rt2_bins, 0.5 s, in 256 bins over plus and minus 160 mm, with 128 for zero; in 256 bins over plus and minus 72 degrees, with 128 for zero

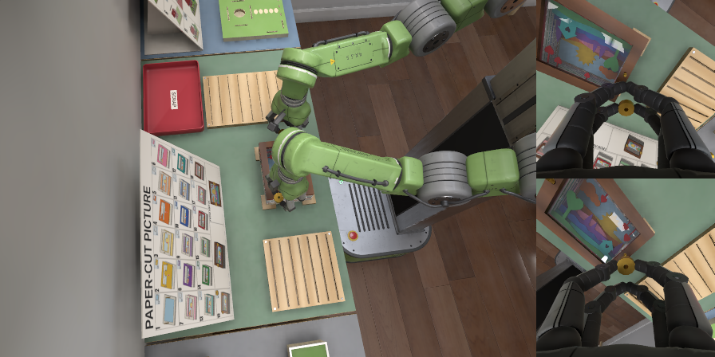R 476 -81 124, -1 0 -100, 75 -67 0, 18, tips 19 -16 146, 18 18 146, -18 6 145, -18 -4 146. L 508 96 111, 0 0 -100, -43 90 0, 0, tips 18 6 145, 18 -5 145, -18 -16 146, -18 19 146. Base. Camera 624 349 941, -9 -34 -94, -99 13 5

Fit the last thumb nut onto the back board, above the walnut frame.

0 128 128 128 128 128 128 248 128 128 128 128 128 128 128 128 128 128 128 128 114 115 129 128 128 164 255 128 128 128 128 128 128 128 128 128 128 128 128 128 128 128
